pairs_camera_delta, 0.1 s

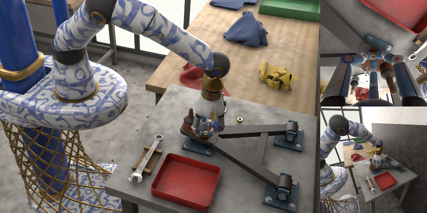R 142 79 1064, -3 76 65, -90 -31 32, 12, tips 0 -15 146, 12 6 146, -12 7 146. Base. Camera 801, 0 -78 -62

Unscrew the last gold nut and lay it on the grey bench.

position x=+0 y=-1 z=+1 rotation rx=+0.0 ry=-0.5 rz=-0.4 grip=-11 thumb thumb_x=+0 thumb_y=+3 thumb_z=-2 index index_x=-4 index_y=-3 index_z=-2 middle middle_x=+4 middle_y=-3 middle_z=-2 | base forward=+0 left=+0 turn_left=+0.0
